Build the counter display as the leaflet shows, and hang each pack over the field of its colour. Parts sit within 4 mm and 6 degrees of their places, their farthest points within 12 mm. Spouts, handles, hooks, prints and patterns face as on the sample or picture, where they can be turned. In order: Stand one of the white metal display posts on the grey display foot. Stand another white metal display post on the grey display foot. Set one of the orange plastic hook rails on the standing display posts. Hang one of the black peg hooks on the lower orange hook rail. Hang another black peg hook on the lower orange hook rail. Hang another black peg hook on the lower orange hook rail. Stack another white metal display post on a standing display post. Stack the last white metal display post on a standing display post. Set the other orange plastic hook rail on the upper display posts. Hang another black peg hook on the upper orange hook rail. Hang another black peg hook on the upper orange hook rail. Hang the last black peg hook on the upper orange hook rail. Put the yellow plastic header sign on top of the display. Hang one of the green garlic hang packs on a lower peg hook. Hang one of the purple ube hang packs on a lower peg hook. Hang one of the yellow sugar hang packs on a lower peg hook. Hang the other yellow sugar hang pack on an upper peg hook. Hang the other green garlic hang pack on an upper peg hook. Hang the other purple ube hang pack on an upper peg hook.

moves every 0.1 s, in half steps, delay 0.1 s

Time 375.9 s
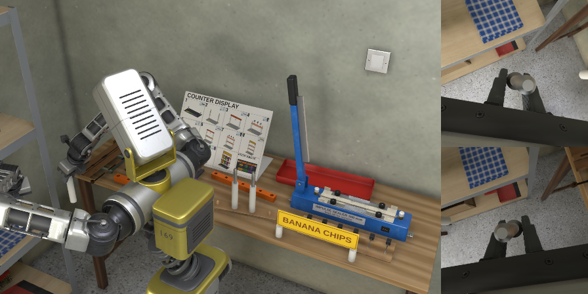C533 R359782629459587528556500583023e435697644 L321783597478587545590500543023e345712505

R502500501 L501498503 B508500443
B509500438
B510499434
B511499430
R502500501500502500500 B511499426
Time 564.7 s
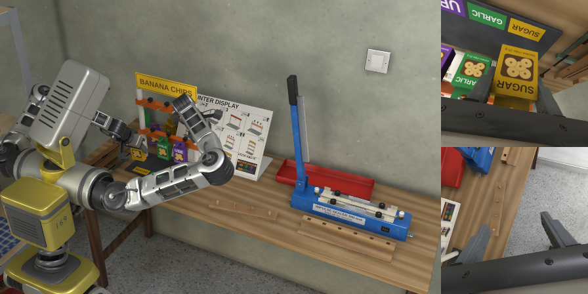C533 R496741606550587502505500400079e495706538 L411796696525582551410501543055e334718660

hold
hold
hold
L510500516
L518504531
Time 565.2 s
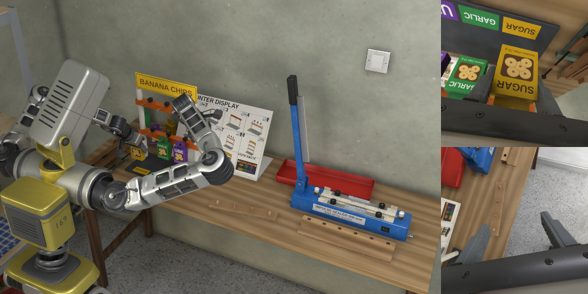C533 R496741605550587502505500400079e495706538 L411796698525583549411500546055e333718660

L518506531499500502500
L515502528
L513500522
L513500520
L511500523
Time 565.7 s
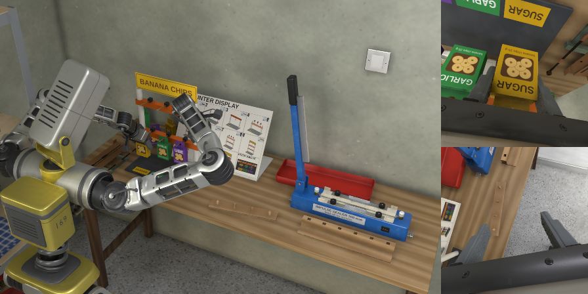C533 R496741605550587502505500400079e495706538 L415797706524584549411499546055e339721660

L513502524
L514504525
L513504524
L509508518
L504510511
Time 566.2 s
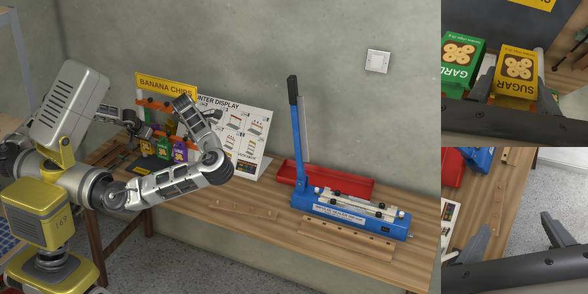C533 R496741606550587502505500400079e495706538 L419799713525584549411499546055e344726659

L502508505
hold
hold
hold
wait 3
L501498503
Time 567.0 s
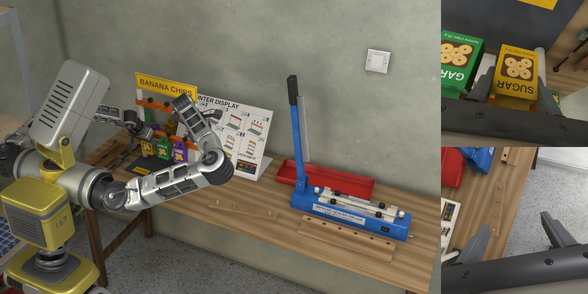C533 R496741605550587502505500400079e495706538 L419800713525584549411499546055e344727659

hold
hold
hold
L501500498500500500511
hold
L500500500
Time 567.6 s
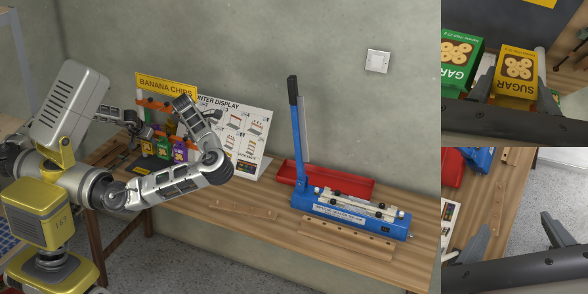C533 R496741605550587502505500400079e495706538 L419799713525584549411499546067e345727659

hold
L496500498
L490494484
L483484467
L478480455
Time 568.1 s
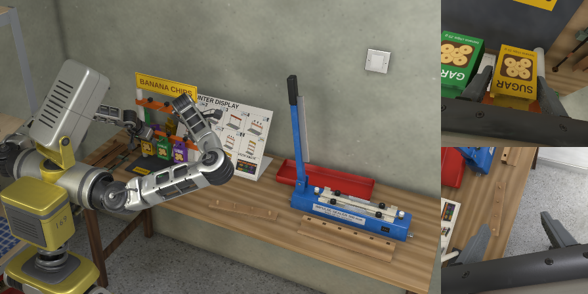C533 R496741606550587502505500400079e495706538 L419799712525584549411499546066e343726660

L477472453
L485446459502500501500
L495414466504498502500e485438486
L503392468504498504500
L504382469504498504500
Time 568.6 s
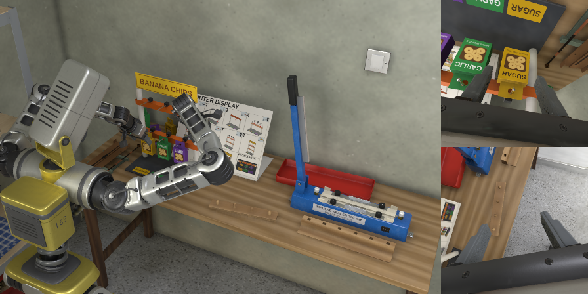C533 R496741606550587502505500400079e495706538 L414782700524583551411498545066e335710657

L504380469504498504500
L504380470504496504500
L506380470507498504500
L506378470507498504500e504444464
L505378471504498504500e509446460
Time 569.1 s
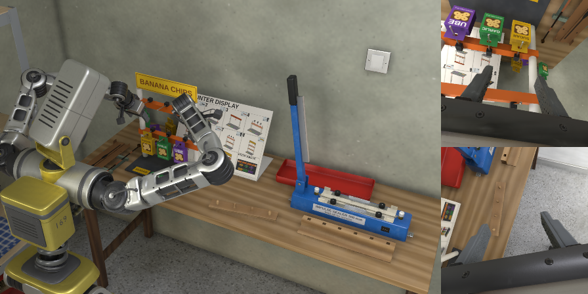C533 R496741605550587502505500400079e495706538 L415752692520581556410492543066e334697651

L505380471505498503500
L500384473508498502500
L494392477508498502500
L491416482506500501500
L490444488
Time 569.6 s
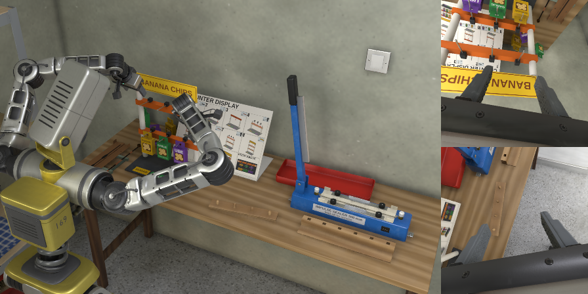C533 R496741605550587502505500400079e495707538 L415719684517577561410487541066e335684641

L493472496503500499500
hold
hold
L500502500
B501500500
B507500500
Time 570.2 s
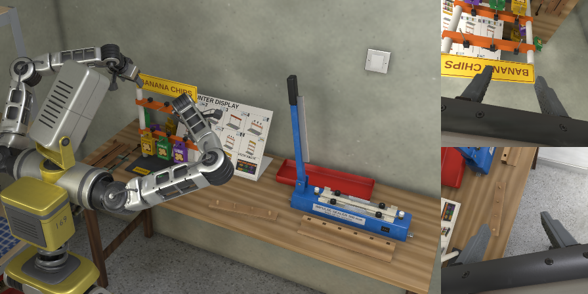C533 R496741606550587502505500400079e495706538 L414712682517576563410487541066e334682639

B517500500
B528500500
B539500500
B548500500
B555500500
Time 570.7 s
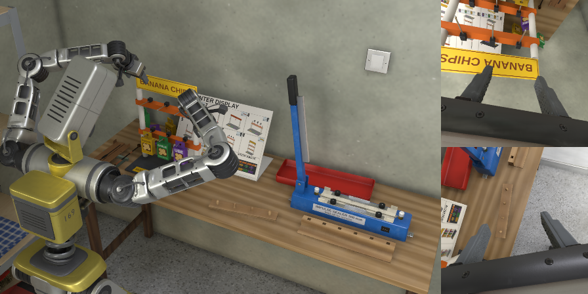C533 R502741618550586503505500400079e502707554 L420712695517576563410487541066e341682654

B560500500
B563500500
B564500499
B562500499
B558500500
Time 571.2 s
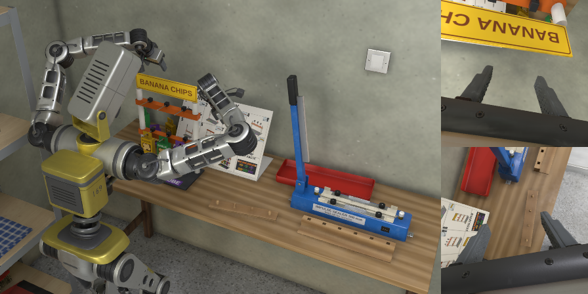C533 R517741649550587502505500400079e517707585 L435712726517576562410487541066e357682686

B551500500
B543500500
B534500500
B524500500
B513500500
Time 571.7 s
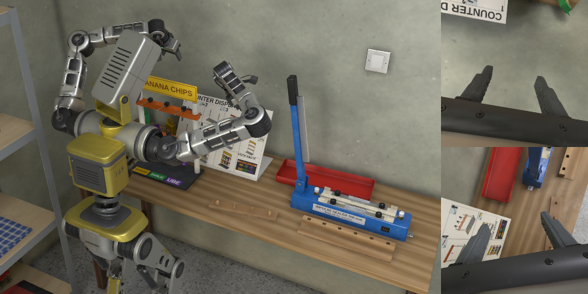C533 R527741670550587502505500400079e526706603 L446712747517576562410487541066e365682704

hold
hold
hold
hold
hold
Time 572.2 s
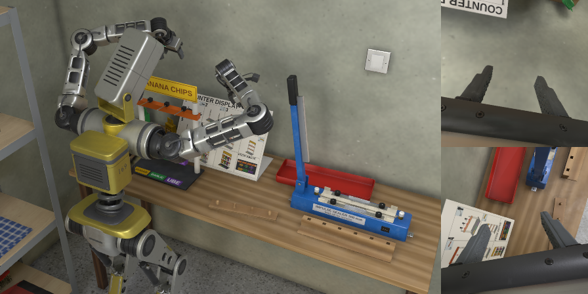C533 R528741673550587502505500400079e527706606 L447712750517576563410487541066e367682706

hold
hold
L499520511497502501500
L496544525493506501503
L496570540490510502500
L495590551487512503500
